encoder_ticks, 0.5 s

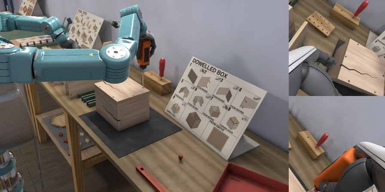R joints 86 37 -67 83 61 -75 37, 617 -197 307, 2 5 -100, 99 13 3, 34, tips 26 22 124, 20 72 125, 4 69 124. L joints 81 45 -82 115 72 -52 127, 461 28 253, -10 -89 -44, -71 -24 66, 96, tips 15 12 123, 21 -106 124, 4 -106 125. Torso joints 401. Base. Camera -186 -1031 739, 61 63 -48, 72 -69 1
3031,2468,1287,2995,2745,1198,2464,34,26,22,124,20,72,125,4,69,124,2965,2558,1116,3358,2870,1457,3493,96,15,12,123,21,-106,124,4,-106,125,401,0,0,2048

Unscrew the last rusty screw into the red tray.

3013,2471,1284,3000,2735,1214,2468,19,25,58,111,20,47,117,5,60,121,2965,2557,1116,3356,2871,1458,3491,96,16,12,124,21,-106,124,4,-107,125,401,0,0,2048
